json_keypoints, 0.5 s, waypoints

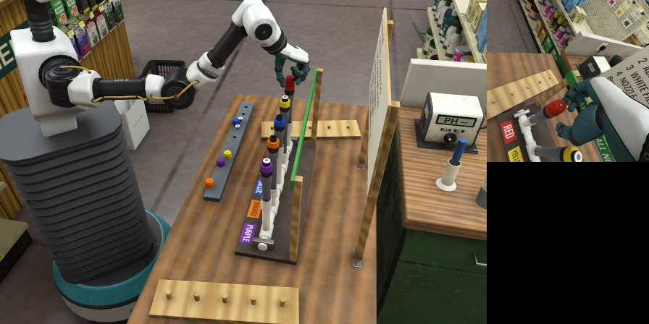R 612 -489 294, 0 0 -100, 100 -1 0, 30, tips 16 26 124, 25 74 126, 7 68 125, -10 40 66, -22 39 60. Base. Camera 30 -1376 906, 33 68 -65, 89 -46 -3
{"arm": {"points": [612.6, -489.3, 413.7, 587.2, -488.8, 293.7, 637.6, -489.3, 293.6], "thumb": [15.7, 25.5, 123.9], "index": [25.0, 74.4, 125.8], "middle": [6.6, 67.5, 124.8], "ring": [-9.8, 40.3, 66.2], "little": [-21.6, 39.5, 59.8]}, "base": [0.0, 0.0, 0.000]}

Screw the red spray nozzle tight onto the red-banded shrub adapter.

{"arm": {"points": [634.4, -471.4, 414.0, 610.2, -471.8, 294.1, 657.6, -470.7, 293.9], "thumb": [15.8, 25.0, 124.1], "index": [23.8, 67.7, 125.3], "middle": [6.5, 68.2, 125.0], "little": [-21.4, 39.5, 59.5]}, "base": [-0.2, -0.4, -0.001]}
